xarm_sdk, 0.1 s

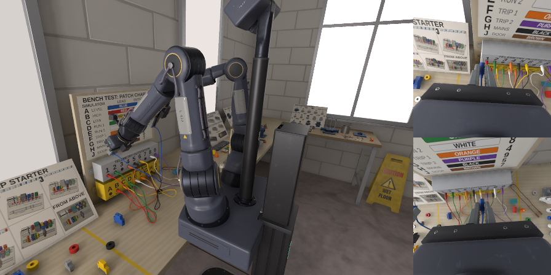R 510 -50 401, 50 -1 -87, -1 -100 1, 11. L 516 188 330, 73 -1 -69, -1 -100 0, 11. Base. Camera -228 684 679, 47 -82 -32, -86 -50 4
right.set_servo_cartesian([509.8, -49.6, 401.3, 179.6, -30.1, -0.3])
right.set_gripper_position(85)
left.set_servo_cartesian([516.1, 188.2, 330.4, 179.7, -46.5, -0.1])
left.set_gripper_position(83)
base.move(0.0, 0.0, 0.0)

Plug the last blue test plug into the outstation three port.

right.set_servo_cartesian([509.2, -50.2, 390.6, 179.7, -30.1, -0.4])
right.set_gripper_position(0)
left.set_servo_cartesian([516.3, 188.1, 279.6, 179.7, -46.5, -0.1])
left.set_gripper_position(0)
